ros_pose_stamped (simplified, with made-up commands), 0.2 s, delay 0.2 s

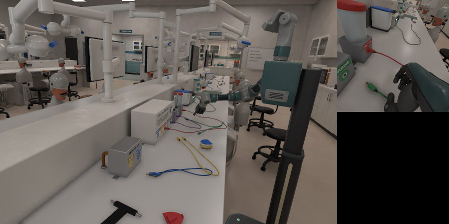R 618 -266 918, 41 8 -91, 19 -98 0, 14, tips 18 26 106, 17 67 107, 6 43 75, -10 40 66, -22 39 60. Base. Camera -26 1240 1385, 49 -83 -27, -85 -53 6
pose: {position: {x: 0.6183, y: -0.2657, z: 0.9181}, orientation: {x: -0.972, y: -0.095, z: -0.213, w: 0.021}}
gripper: {position: 0.0138}
thumb: {thumb_x: 0.0176, thumb_y: 0.0264, thumb_z: 0.1061}
index: {index_x: 0.0174, index_y: 0.0672, index_z: 0.1075}
middle: {middle_x: 0.0061, middle_y: 0.0432, middle_z: 0.0746}
ring: {ring_x: -0.0096, ring_y: 0.0403, ring_z: 0.0664}
little: {little_x: -0.0217, little_y: 0.0395, little_z: 0.0597}
base: {forward: 0.0000, left: 0.0000, turn_left: 0.000}

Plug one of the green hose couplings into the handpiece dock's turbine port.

pose: {position: {x: 0.6353, y: -0.2517, z: 0.9011}, orientation: {x: -0.976, y: 0.015, z: -0.216, w: -0.003}}
gripper: {position: 0.0139}
thumb: {thumb_x: 0.0177, thumb_y: 0.0263, thumb_z: 0.1061}
index: {index_x: 0.0174, index_y: 0.0672, index_z: 0.1074}
middle: {middle_x: 0.0060, middle_y: 0.0438, middle_z: 0.0739}
ring: {ring_x: -0.0097, ring_y: 0.0406, ring_z: 0.0660}
little: {little_x: -0.0215, little_y: 0.0396, little_z: 0.0597}
base: {forward: 0.0001, left: -0.0002, turn_left: 0.000}
